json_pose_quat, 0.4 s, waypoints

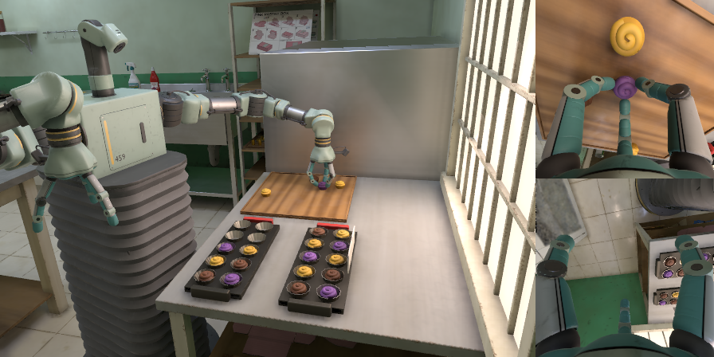R 331 -320 279, 0 0 -100, 37 93 0, 142, tips 0 -82 147, 71 41 147, -71 41 147. L 432 604 36, 0 0 -100, 93 -38 0, 34, tips 0 26 147, 22 -12 147, -22 -12 147. Base. Camera 1075 -744 623, -52 78 -35, 84 54 -5
{"right": {"position": [0.331, -0.320, 0.279], "rotation": [0.001, -0.186, -0.982, 0.001], "gripper": 0.142, "thumb": [0.000, -0.082, 0.147], "index": [0.071, 0.041, 0.147], "middle": [-0.071, 0.041, 0.147]}, "left": {"position": [0.432, 0.604, 0.036], "rotation": [0.001, 0.831, 0.557, -0.001], "gripper": 0.034, "thumb": [0.000, 0.026, 0.147], "index": [0.022, -0.012, 0.147], "middle": [-0.022, -0.012, 0.147]}, "base": [0.000, 0.000, 0.000]}

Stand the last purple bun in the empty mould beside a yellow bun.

{"left": {"rotation": [0.000, 0.831, 0.557, 0.000], "gripper": 0.017, "thumb": [0.000, 0.021, 0.145], "index": [0.015, -0.009, 0.145], "middle": [-0.017, -0.009, 0.144]}}
